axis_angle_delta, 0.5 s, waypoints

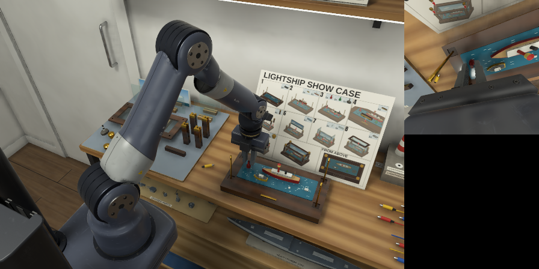R 486 -180 62, 0 1 -100, -3 -100 -1, 17. Base. Camera -265 -458 877, 65 39 -66, 47 -88 -6

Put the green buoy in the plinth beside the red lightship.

position: -0.4 5.0 2.6; rotation: 0.81 0.11 -0.58 0.1
base: 0.0 0.0 0.0
